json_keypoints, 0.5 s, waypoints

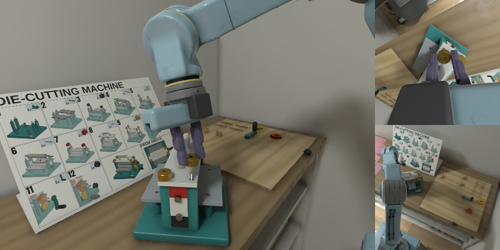R 436 210 176, -27 6 -96, 22 98 0, 24. Base. Camera 227 464 336, 64 -70 -32, -75 -66 -3
{"arm": {"points": [469.3, 202.4, 291.6, 431.6, 188.3, 176.5, 441.3, 231.1, 176.4]}, "base": [0.0, 0.0, 0.000]}

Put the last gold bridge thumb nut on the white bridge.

{"arm": {"points": [469.3, 201.9, 282.0, 432.2, 190.6, 166.8, 440.6, 227.8, 166.8]}, "base": [0.3, -0.4, 0.001]}
